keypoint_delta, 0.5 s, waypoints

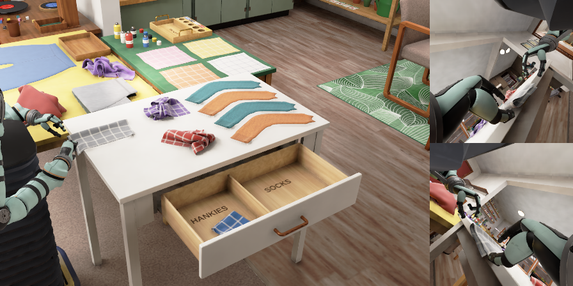R -504 985 1429, 10 64 76, 8 -77 64, 15, tips 13 20 104, 13 58 105, 5 36 62. L -589 983 1558, 74 64 -23, -61 77 18, 15, tips 13 -20 105, 13 -59 105, 6 -37 63. Base. Camera 1853, 1 55 84, 100 -2 0

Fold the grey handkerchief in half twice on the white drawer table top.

R501505503498517485502481515t500482500i500518500m500500500 L505505499488516504513484496t500516500i500484500m500500500 B500500500
